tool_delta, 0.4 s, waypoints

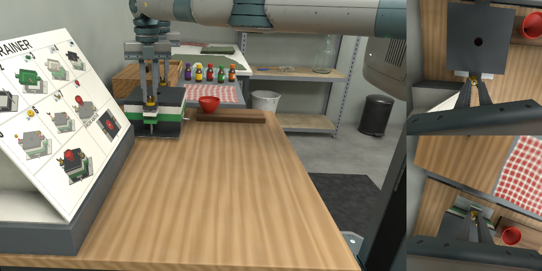R -144 278 1099, 0 100 0, 98 0 21, 17. L -153 280 869, 0 100 0, 98 0 21, 17. Base. Camera 406, 1 42 91, 100 -3 0

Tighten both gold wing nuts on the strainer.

R501498500500500522490 L499501499501500522489 B500500500
